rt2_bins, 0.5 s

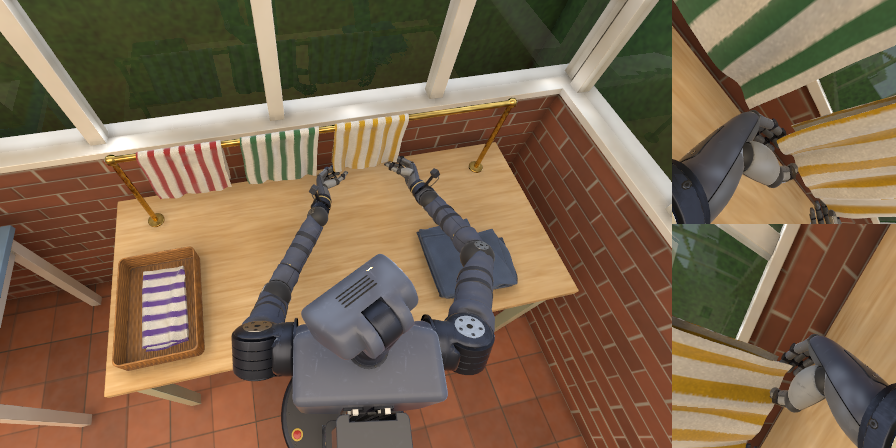R 800 -184 157, 48 87 3, 84 -46 -29, 33, tips 15 22 124, 21 69 126, 4 70 125, -12 71 122, -28 71 109. L 762 8 152, 63 -78 3, -75 -60 29, 33, tips 15 -22 125, 21 -70 125, 4 -71 125, -13 -70 122, -28 -74 109. Base. Camera -102 91 1273, 49 -5 -87, -4 -100 3

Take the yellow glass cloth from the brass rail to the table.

0 128 128 130 128 128 128 214 128 133 128 128 120 128 128 122 128 128 121 128 129 122 128 128 128 130 128 128 128 214 128 121 128 128 134 128 128 134 128 128 136 128 128 135 128 128 128 128
